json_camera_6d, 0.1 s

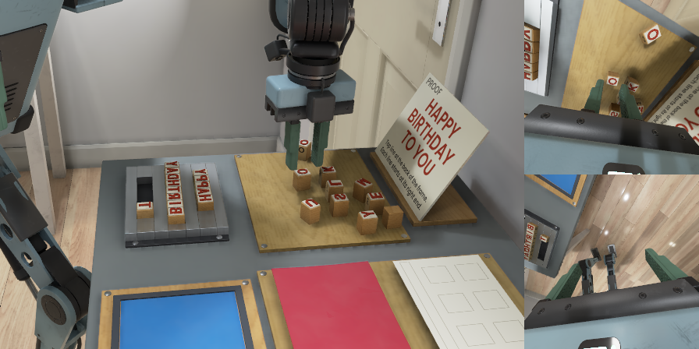R -312 -36 632, -4 86 50, -59 39 -71, 110. L 60 -23 917, -4 86 51, 94 -14 31, 28. Base. Camera 493, 4 -86 -51
{"right": {"position": [-0.312, -0.036, 0.632], "rotation": [0.806, 0.323, -0.495, -0.590, 0.390, -0.707], "gripper": 0.110}, "left": {"position": [0.060, -0.023, 0.917], "rotation": [-0.339, -0.492, 0.802, 0.940, -0.141, 0.311], "gripper": 0.028}, "base": [0.000, 0.000, 0.000]}

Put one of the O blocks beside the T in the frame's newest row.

{"right": {"position": [-0.312, -0.036, 0.632], "rotation": [0.806, 0.323, -0.495, -0.590, 0.390, -0.707], "gripper": 0.110}, "left": {"position": [0.059, -0.020, 0.921], "rotation": [-0.340, -0.491, 0.802, 0.940, -0.142, 0.311], "gripper": 0.028}, "base": [0.000, 0.000, 0.000]}
